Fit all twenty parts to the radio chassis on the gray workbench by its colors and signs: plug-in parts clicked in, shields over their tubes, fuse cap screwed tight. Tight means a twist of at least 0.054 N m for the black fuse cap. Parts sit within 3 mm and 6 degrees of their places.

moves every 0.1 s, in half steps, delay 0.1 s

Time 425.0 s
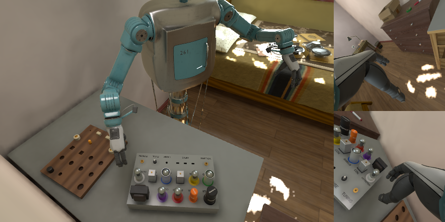C544 R449666357503600500506500400049t515515625i524578626m506579625e428646445 L655654461500600500454500589096t515512623i521394624m504394625e629625551

R372514490500538503500t500502500i500495500m500495500
R372514493500536503500t500503500m500497500
R370514496500536503500t500502499
R370512502500538503500t501511498i499494499m500494499
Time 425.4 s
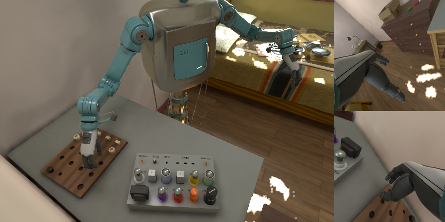C544 R422668355502600500479500402037t515520625i524572626m506572625e424644447 L655654461500600500454500589096t515512623i521394624m504394625e629625551

R371512505500538503500t500502500i500498500m500499500
R373514509500536503500i500501500m500501500
R373514511502536501500
R372518516502536501500
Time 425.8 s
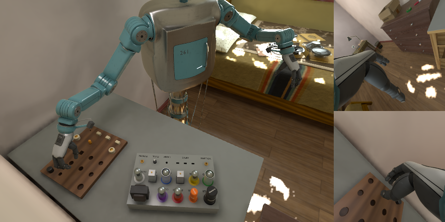C544 R395671356502600500454501411031t515524624i524570625m506570625e421641447 L655654461500600500454500589096t515512623i521394624m504394625e629625551

R375522518500536503500
R384534520500534503500
R401550520500528503500
R429554517500520503500
